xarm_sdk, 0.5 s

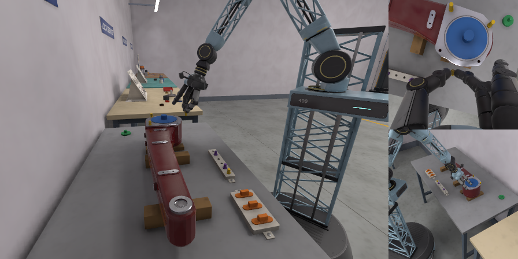R 434 -525 205, 34 -18 -92, -41 -91 3, 5, tips 0 -17 175, 30 101 174, 0 12 177, -30 95 176. Camera 1149 125 441, -72 -60 -34, -64 76 1
arm.set_servo_cartesian([434.0, -525.2, 204.5, 178.1, -22.6, -23.3])
arm.set_gripper_position(28)
arm.move_thumb(0.0, -16.6, 174.6)
arm.move_index(30.3, 101.2, 174.4)
arm.move_middle(0.0, 11.6, 176.8)
arm.move_ring(-30.3, 94.8, 176.5)

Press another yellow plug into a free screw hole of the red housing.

arm.set_servo_cartesian([414.5, -604.5, 199.1, 177.9, -22.8, -27.8])
arm.set_gripper_position(0)
arm.move_thumb(0.0, 3.9, 165.2)
arm.move_index(30.3, 107.2, 170.2)
arm.move_middle(0.0, -19.6, 159.5)
arm.move_ring(-30.3, 94.4, 176.7)
